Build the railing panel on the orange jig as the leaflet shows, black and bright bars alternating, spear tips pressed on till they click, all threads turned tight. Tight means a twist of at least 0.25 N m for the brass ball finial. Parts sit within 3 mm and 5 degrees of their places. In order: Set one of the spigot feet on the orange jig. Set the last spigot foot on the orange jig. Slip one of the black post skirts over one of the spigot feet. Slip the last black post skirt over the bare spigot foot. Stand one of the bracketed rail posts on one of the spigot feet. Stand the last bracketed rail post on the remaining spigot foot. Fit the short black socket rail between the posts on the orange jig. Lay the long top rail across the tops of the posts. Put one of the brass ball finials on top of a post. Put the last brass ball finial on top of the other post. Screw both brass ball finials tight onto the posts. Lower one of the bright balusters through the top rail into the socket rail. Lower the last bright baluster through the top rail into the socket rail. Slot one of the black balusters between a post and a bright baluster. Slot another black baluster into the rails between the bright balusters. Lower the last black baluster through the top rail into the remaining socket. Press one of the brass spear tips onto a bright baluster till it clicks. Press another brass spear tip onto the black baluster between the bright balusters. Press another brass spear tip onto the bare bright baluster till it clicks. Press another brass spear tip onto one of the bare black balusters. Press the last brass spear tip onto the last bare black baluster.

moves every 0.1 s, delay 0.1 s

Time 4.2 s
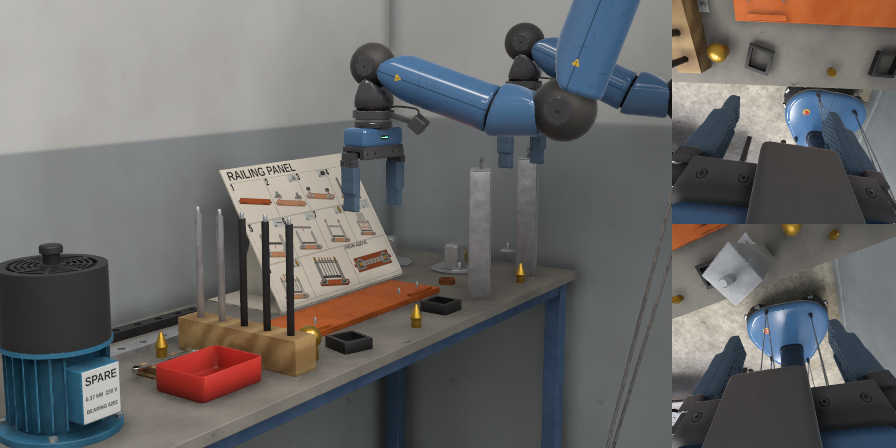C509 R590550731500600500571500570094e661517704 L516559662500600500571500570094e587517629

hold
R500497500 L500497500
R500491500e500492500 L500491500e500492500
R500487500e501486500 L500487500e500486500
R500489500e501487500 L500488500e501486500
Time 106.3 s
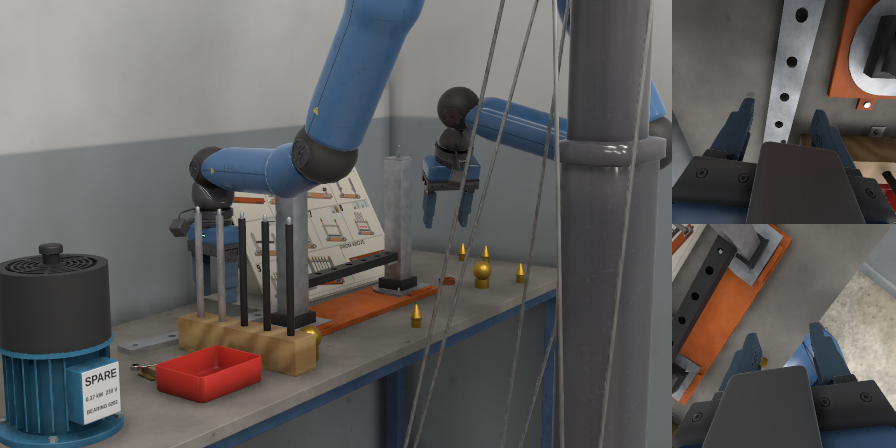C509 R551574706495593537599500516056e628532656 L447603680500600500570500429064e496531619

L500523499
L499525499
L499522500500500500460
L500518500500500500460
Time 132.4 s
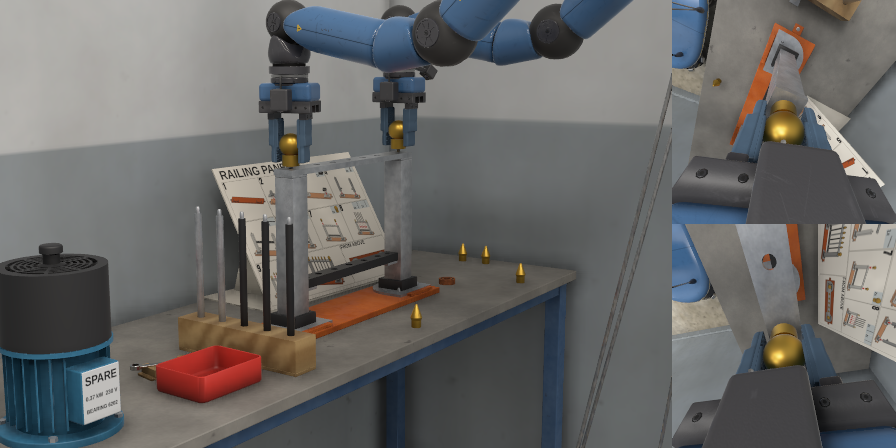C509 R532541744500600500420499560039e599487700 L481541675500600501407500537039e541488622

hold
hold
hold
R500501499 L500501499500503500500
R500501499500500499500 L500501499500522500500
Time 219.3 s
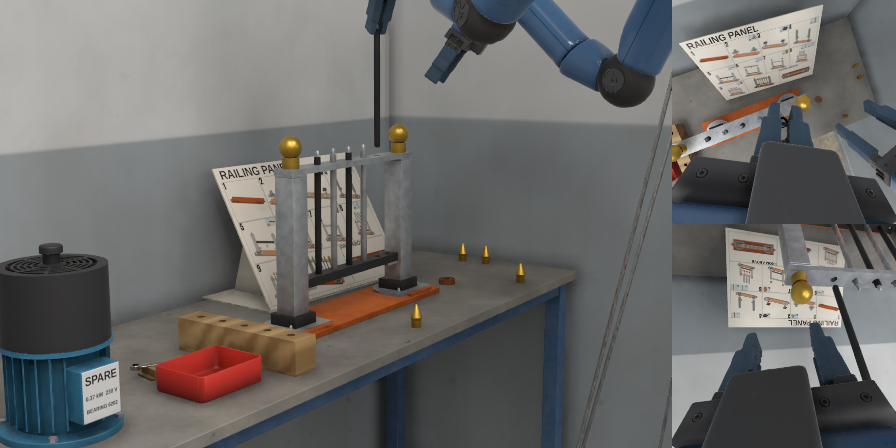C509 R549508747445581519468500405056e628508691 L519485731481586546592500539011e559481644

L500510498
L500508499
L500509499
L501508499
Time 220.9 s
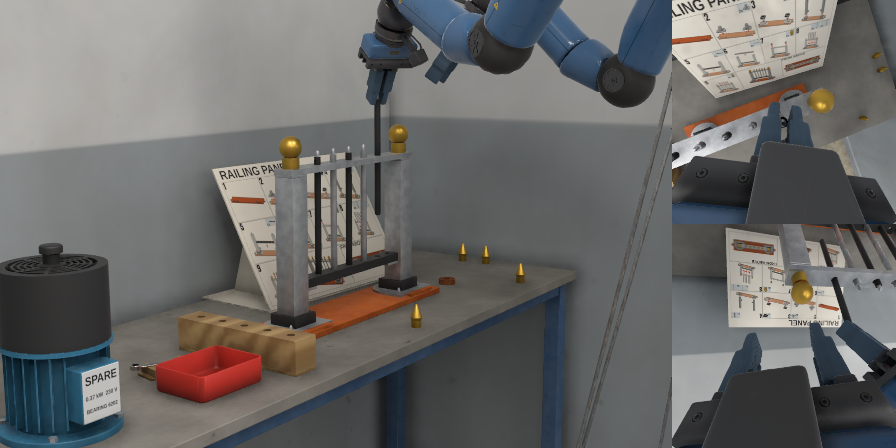C509 R549509747445581519468500405056e628508691 L520521731481587546592500539011e564492635

L500533499
L500523499
L501516499
L501512499
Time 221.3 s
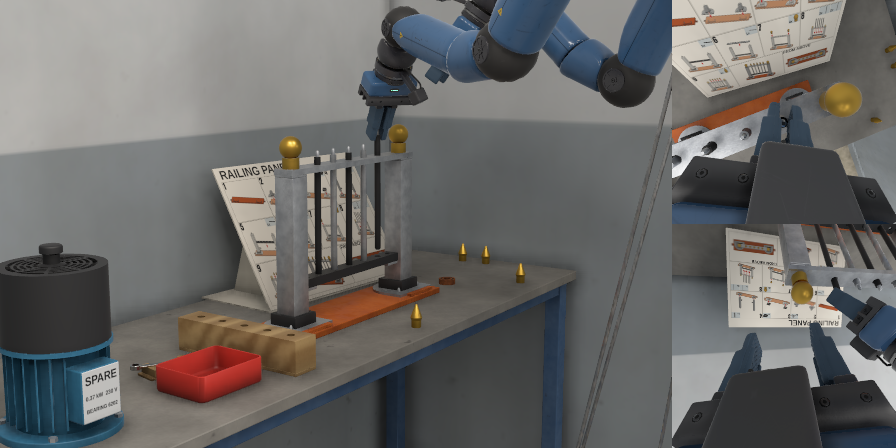C509 R549509747445581519468500405056e628508691 L520537731481587546592500539011e565495632

L501510499
L501508499
L500504499
L500501499
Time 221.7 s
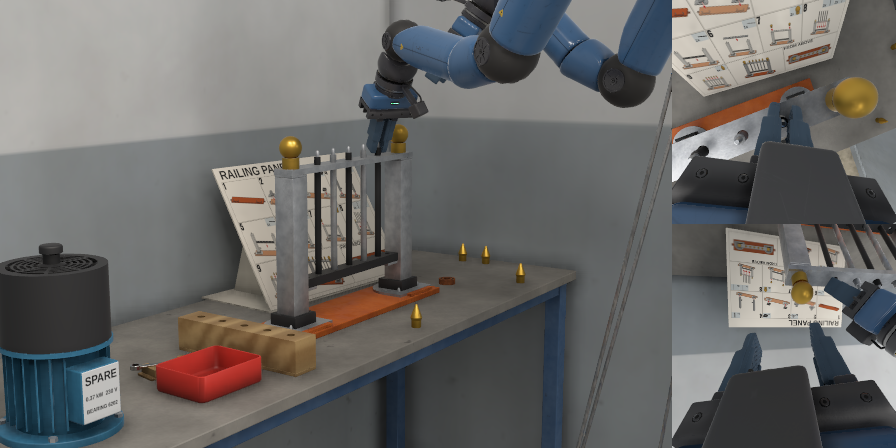C509 R549508747445581519468500405056e628508691 L520542731480587546592500539011e565495632

hold
hold
L500501500499499500517
hold
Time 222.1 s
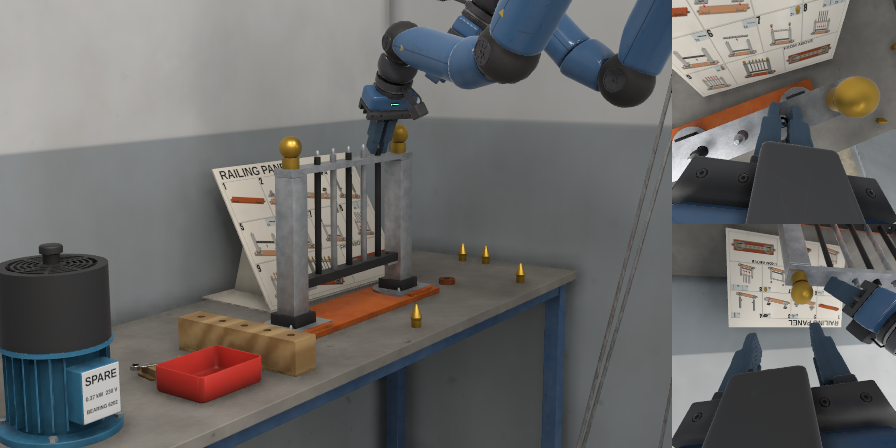C509 R549508747445581519468500405056e628508691 L520542731480587546592500539011e565495632

hold
hold
hold
hold
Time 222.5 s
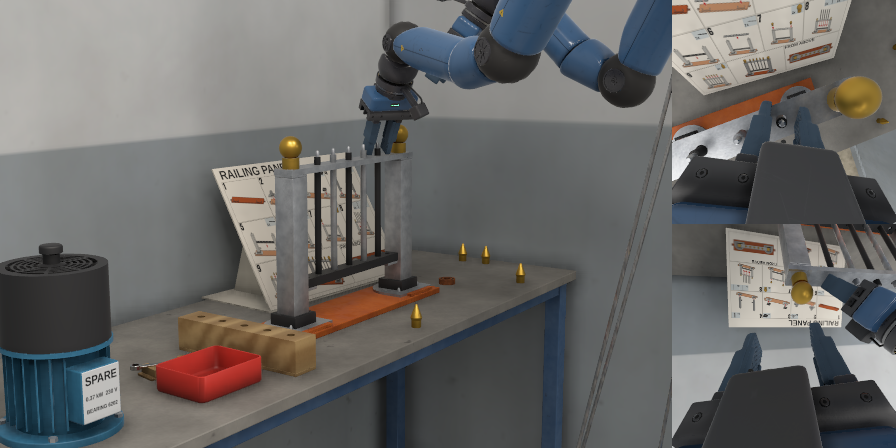C509 R549509747445581519468500405056e628508691 L520542731480587545592500540028e565495632

hold
hold
R508513501499491495500 L500486500
R516528502498480490500 L501474499500500500516
R522538504498474487500 L506473495499501500500
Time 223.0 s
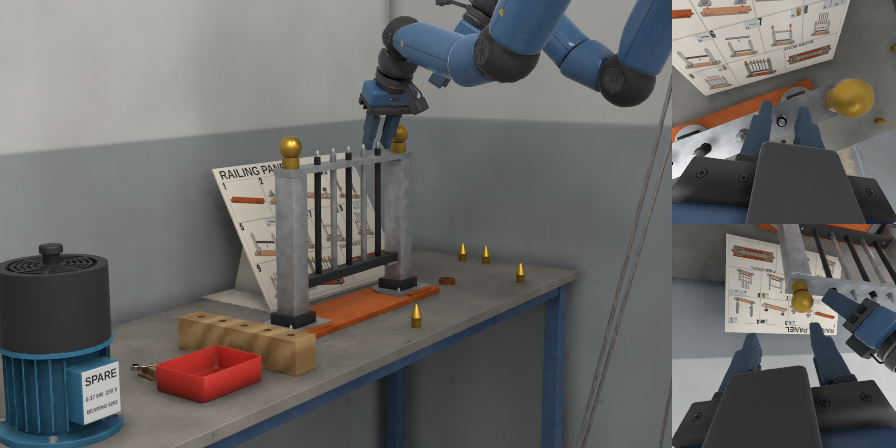C509 R553515747449586509482500402056e629507693 L520536730480587545592500540028e565495632

R526543505500470485500 L511481491498501499500
R527545506502468484500 L518499482496500497500
R527545506503468485500 L523518473495500497500
R528544507505468485500 L522531468495500497500
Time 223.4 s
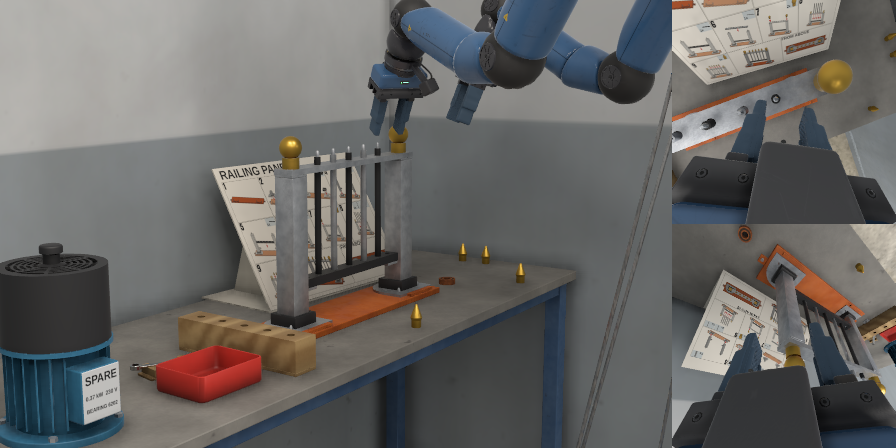C509 R564535750471595491529500404056e629506697 L527535723483590541592500539044e569499627

R528543508507468485500 L518536468496500498500
R527543509510468486500 L514538468496501499500
R526544511511468488500 L512540468497501499500
R526543512512468489500 L511541469497500499500
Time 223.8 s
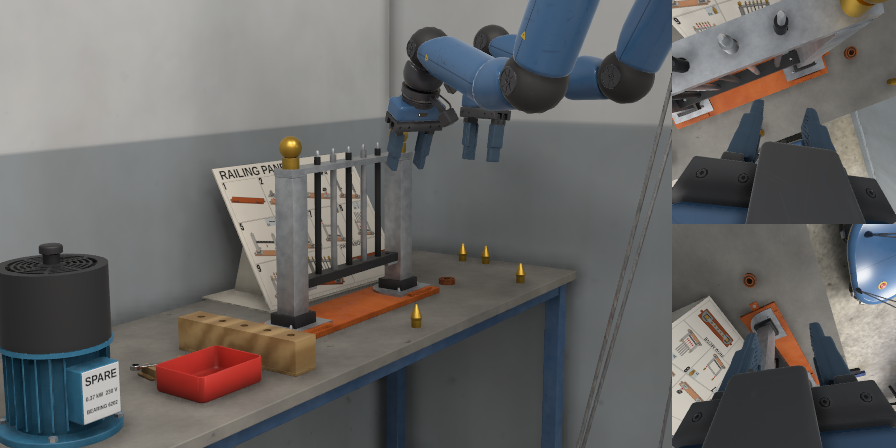C509 R576554754495600495571500430056e630507695 L534552708485592535592500539044e574507615

R526543512514468491500 L510542470497500499500
R524543512515468493500 L508542472497500499500
R523542513515467494500 L506543472497500498500
R522542514516467496500 L504545473497500498500
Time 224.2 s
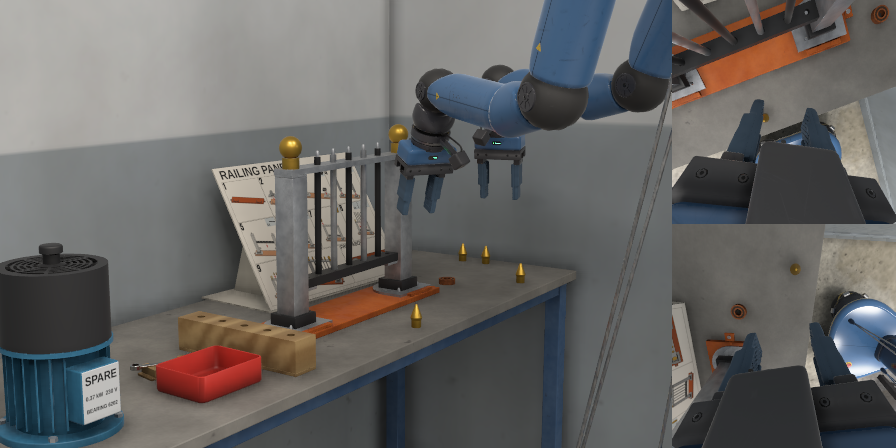C509 R588574759505598517596500473056e636511688 L537571695487594531592500539044e578512605

R521542514517468499500 L502546475496500499500
R520541513517468501500 L500546478496499499500
R519540512516469503500 L499545479497499499500
R516534510514474504500 L499538483497500499500
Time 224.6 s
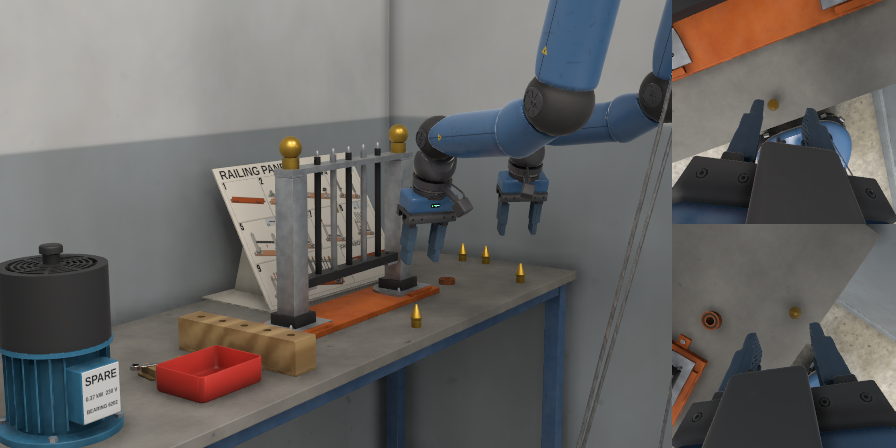C509 R596591764494593537599500516056e643514681 L537590686489596526592500539044e579513602

R511524507511480504500 L498528488498500499500
R506513504506489503500 L498515494
hold
R500499500501500500500
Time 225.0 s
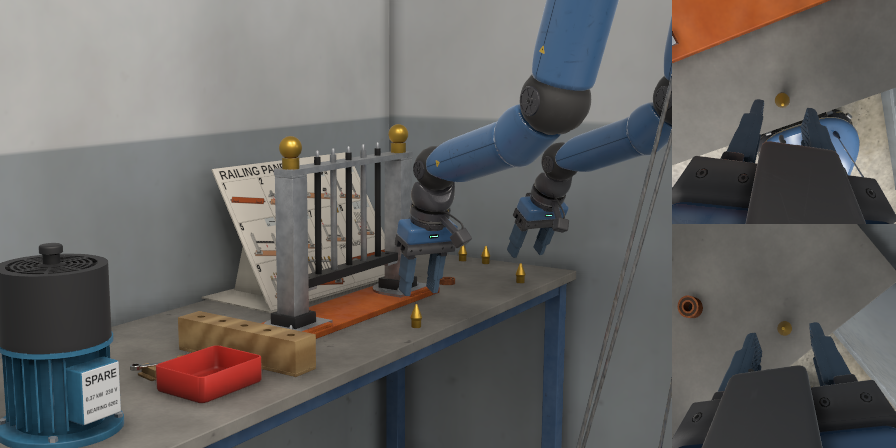C509 R600600767480587546592500540056e648515677 L536600682490596524592500539044e577512603

hold
hold
L500511501
L499524503
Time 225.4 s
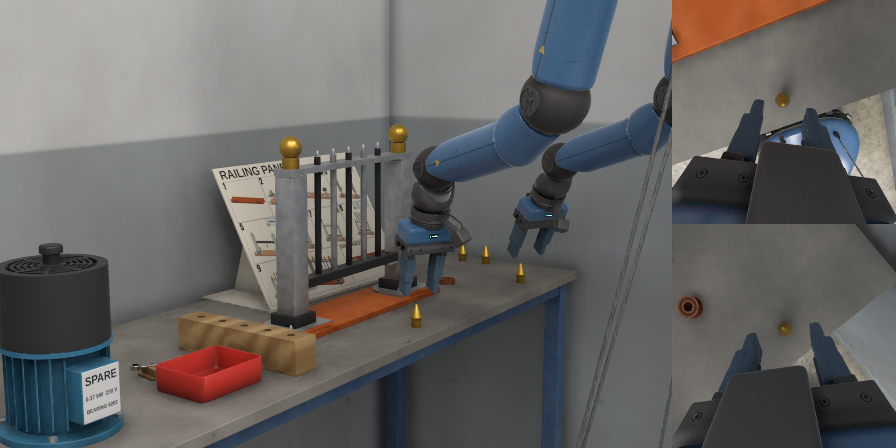C509 R600600766480586546592500539056e649515677 L536602682490596524592500539044e577512604

L498527505
L498525504499500500460
L499519503499500500460
L500512502500500500460
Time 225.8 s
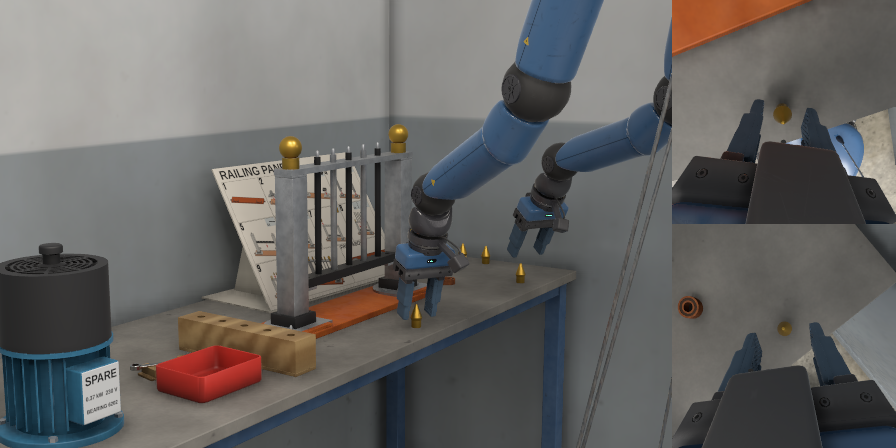C509 R600600767481587546592500539056e649515677 L536613684490597523592500539044e571507614

L500506500
hold
L500500499500500500471
hold
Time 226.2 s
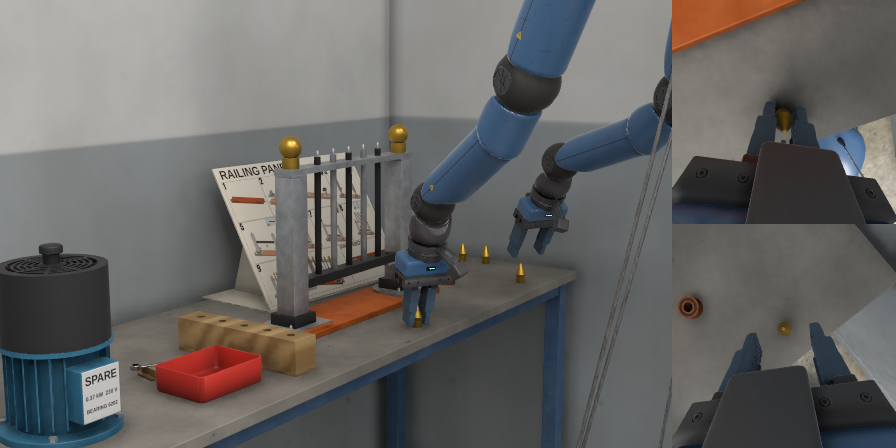C509 R600600766480586546592500539056e649515677 L536615684490597523592500539020e570506617

L500499500
hold
hold
hold
L500487500
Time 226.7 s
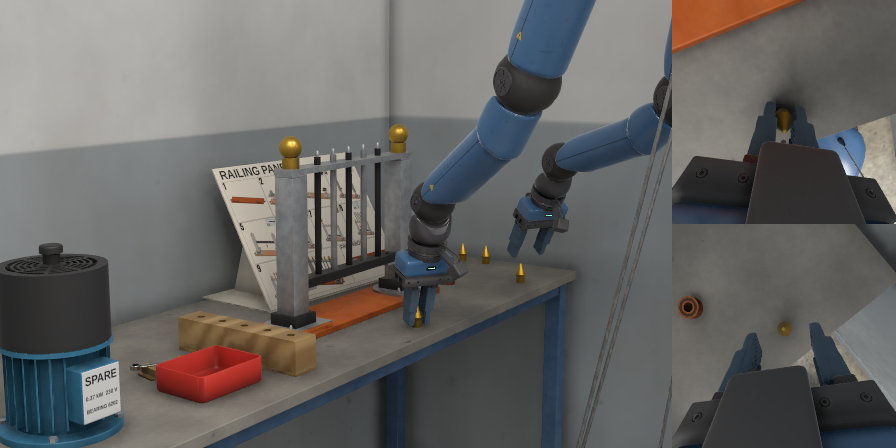C509 R600600767480586546592500539056e649515677 L536615684490597523592500539019e570506616

L500474500
L500467500
L498464500
L494460501
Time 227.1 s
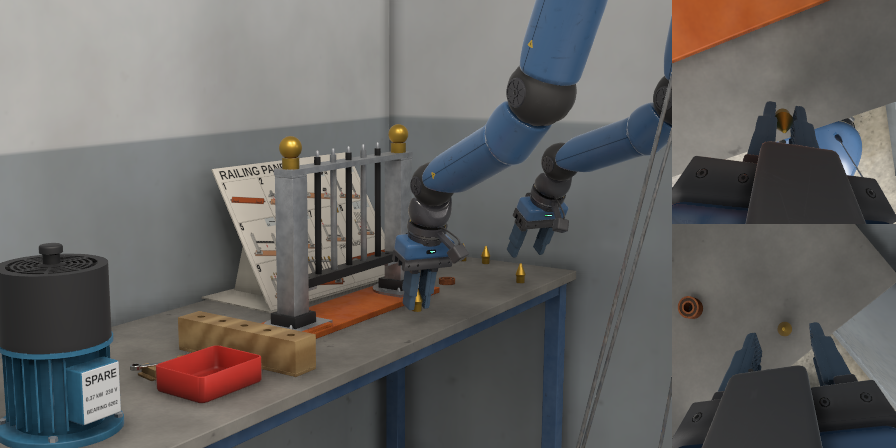C509 R600600766480586546592500539056e649515677 L535603684490597524592500539019e576511606

L490456503
L487453505
L485453505
L485452505
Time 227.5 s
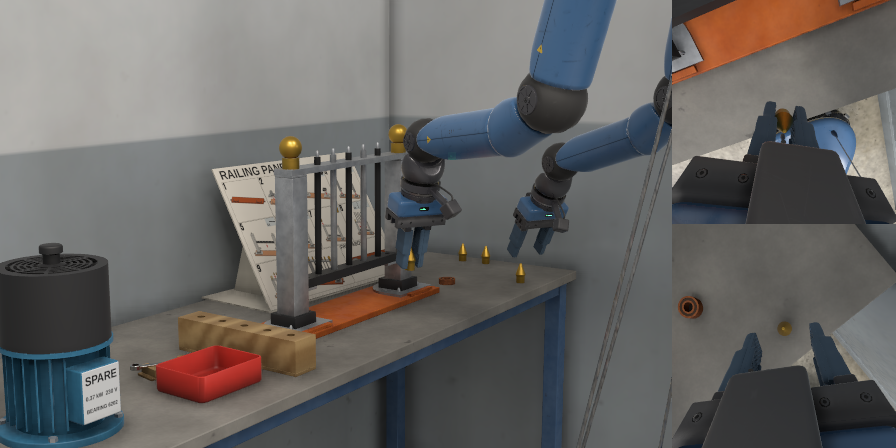C509 R600600767480586546592500539056e649515677 L531583685490597524592500539019e576512604

L485452505
L484452505
L483453506
L482454507
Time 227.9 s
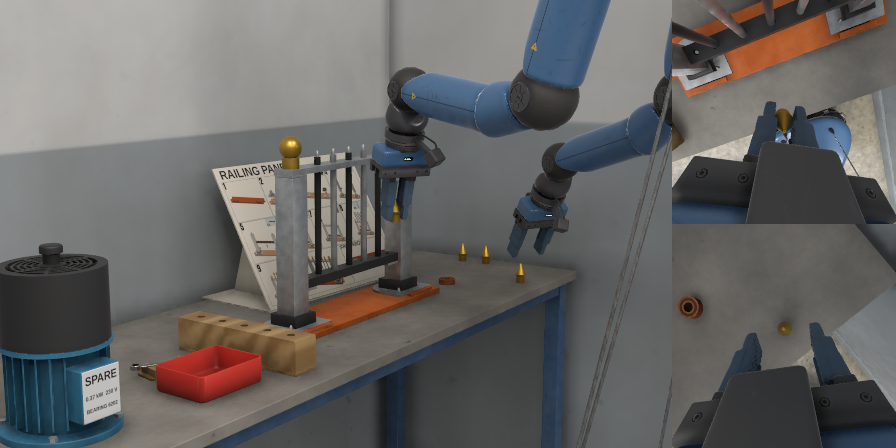C509 R600600766480586546592500539056e649515677 L524562688490597524592500539019e572510607

L481454508
L479455510
L476458512
L471465516
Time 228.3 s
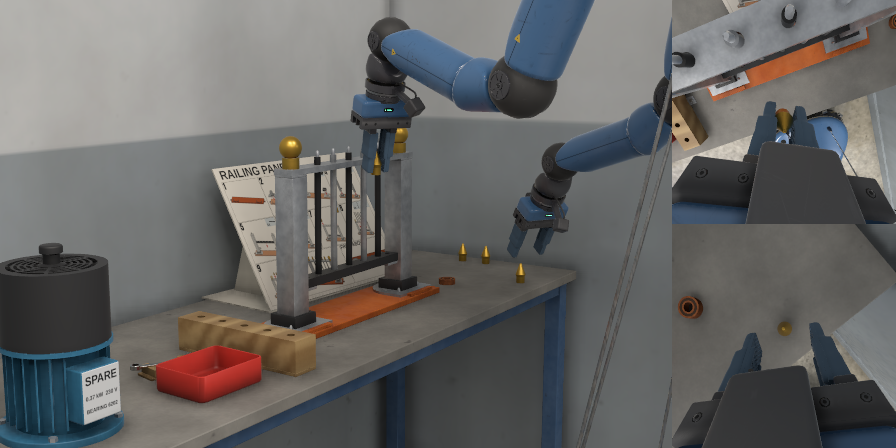C509 R600600766480586546592500539056e649515677 L515542692490597524592500539019e564504616

L467472519
L468483517
L473492512
L485497506
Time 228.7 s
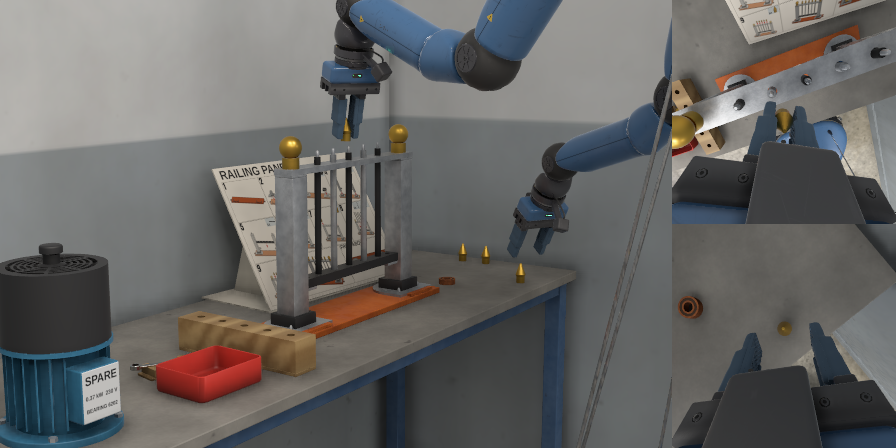C509 R600600767480587546592500539056e649515677 L501532700490597523592500539019e554495625

L496498501501500500500
hold
hold
hold
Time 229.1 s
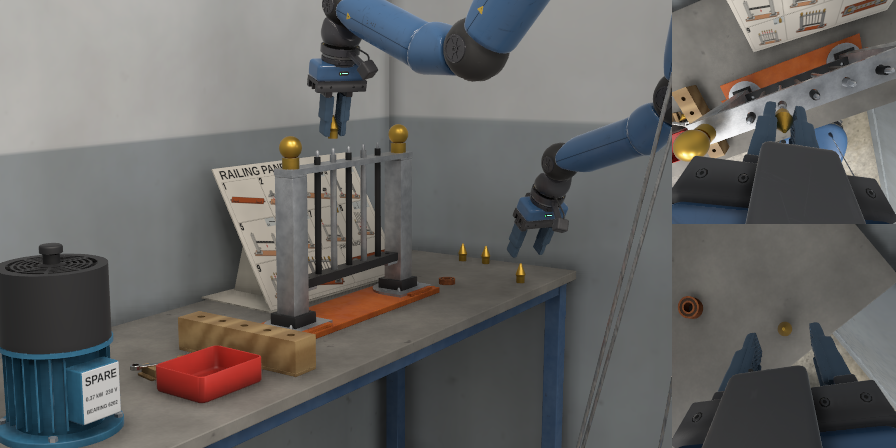C509 R600600766480586546592500539056e649515677 L499531700490597524592500539019e553494626

hold
L500501501
L500501501
hold
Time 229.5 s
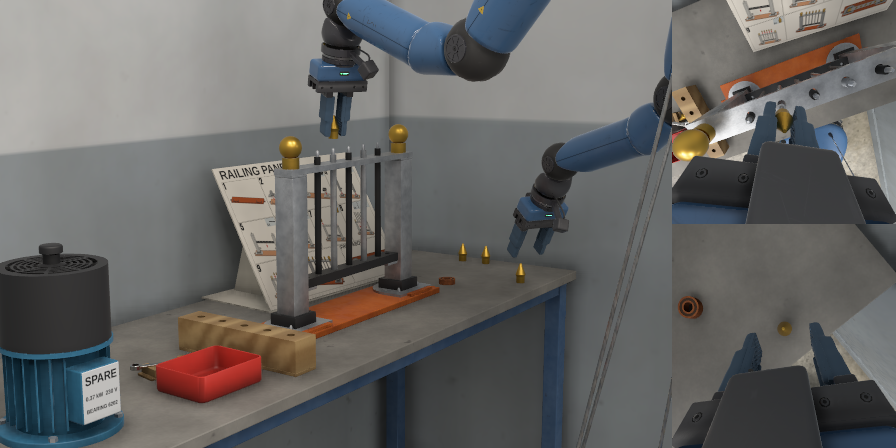C509 R600600767480587546592500539056e649515677 L499532701490597524592500539019e553494626

hold
L500505500
L500510500
L500512500
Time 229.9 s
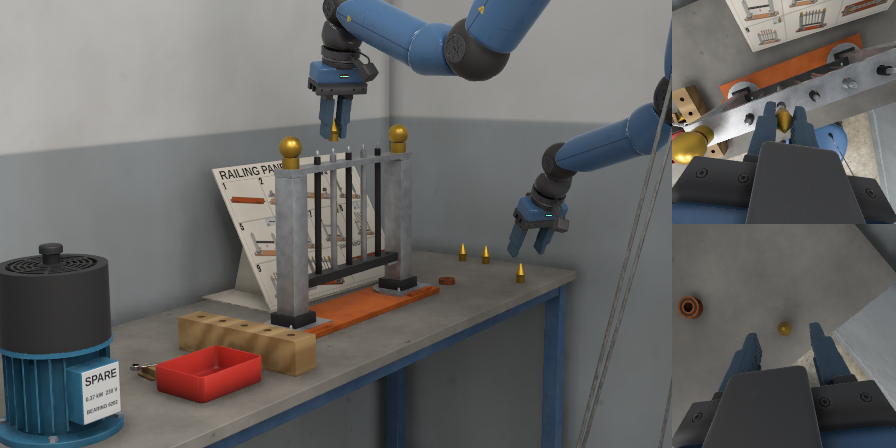C509 R600600766480586546592500539056e649515677 L499534701490597524592500539019e553494626

L500511500
L500511499
R500500500 L500512499
L501515499
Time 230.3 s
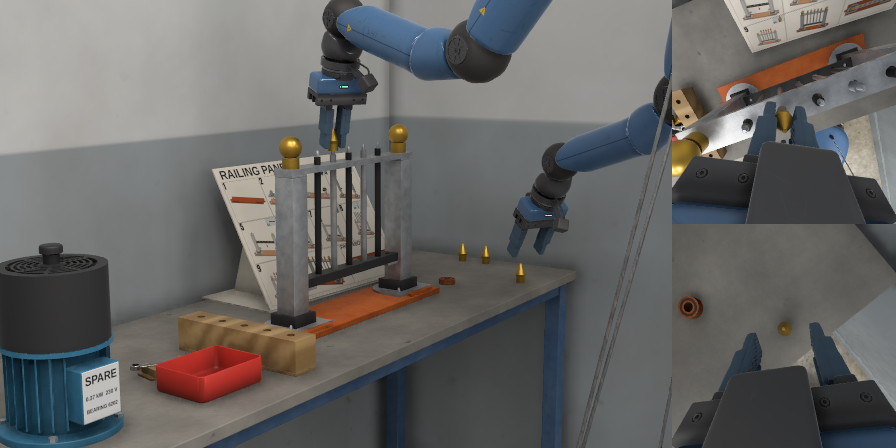C509 R600600766480586546592500539056e648515677 L499537701489596525592500539019e554495625

L501518499
L501518499
hold
hold
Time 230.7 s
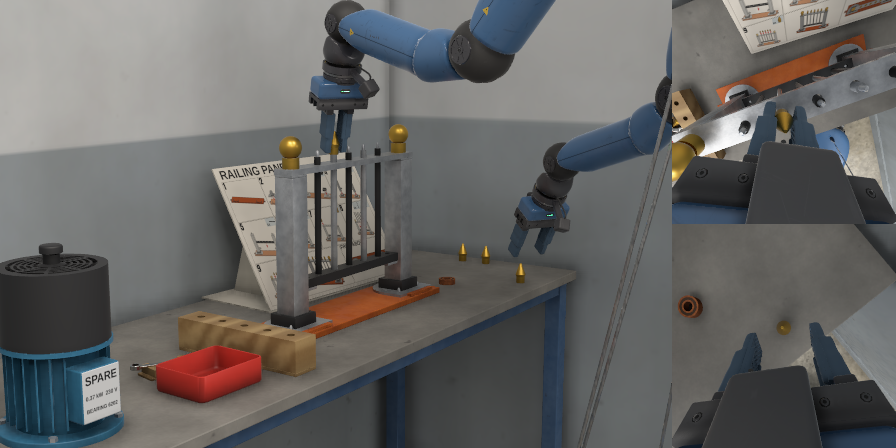C509 R600599766480586546592500539056e648515677 L499539701489596525592500539020e554495625

hold
L500507499498500499518
L501501499
L500500500
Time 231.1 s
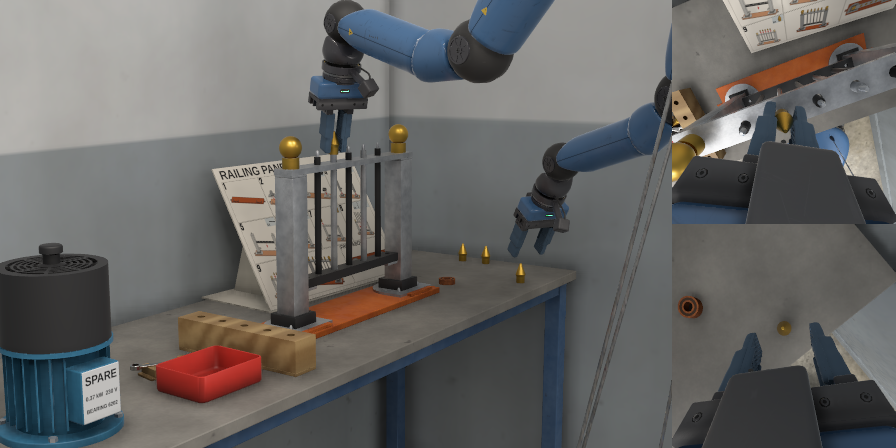C509 R600600766480586546592500539056e649515677 L499539701490597524592500539020e554495625

hold
hold
hold
hold
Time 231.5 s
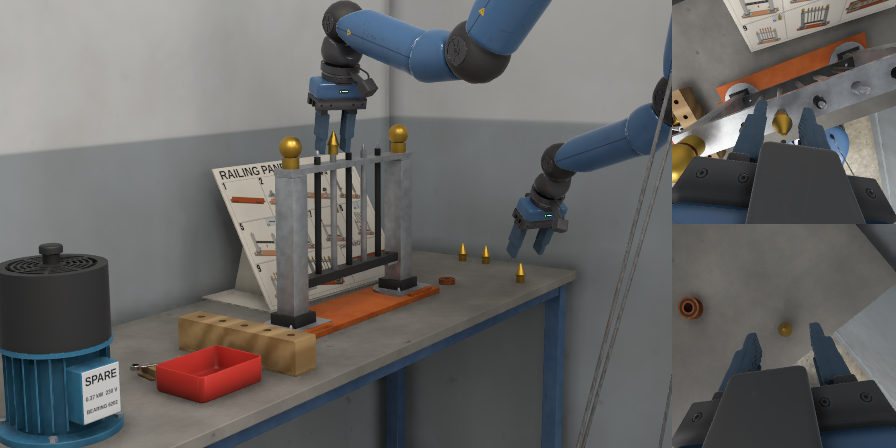C509 R600600767480586546592500539056e648515677 L499539701490597524592500539038e554495625

hold
hold
hold
hold
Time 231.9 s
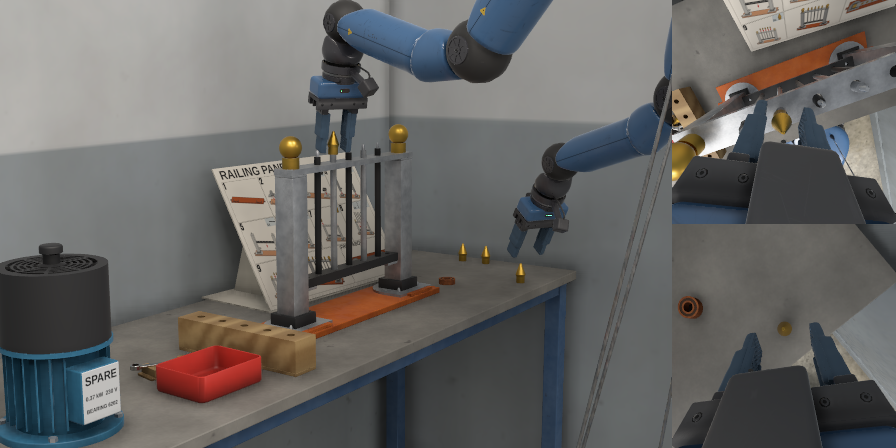C509 R600600767480587546592500539056e649515677 L499539701490597524592500539038e554495625

R500499500500500500488 L501487500
L501475500
L500472500
L500476499
